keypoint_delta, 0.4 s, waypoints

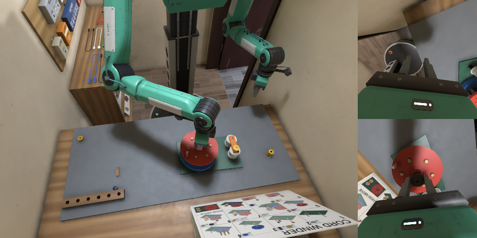R 88 704 358, 0 100 0, 18 0 98, 36. L 377 719 644, 0 100 0, -37 0 -93, 35. Base. Camera 851, 0 83 56, 100 0 0

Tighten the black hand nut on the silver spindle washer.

R500499500503500505498500496 L500500500500500500500500500 B500501500
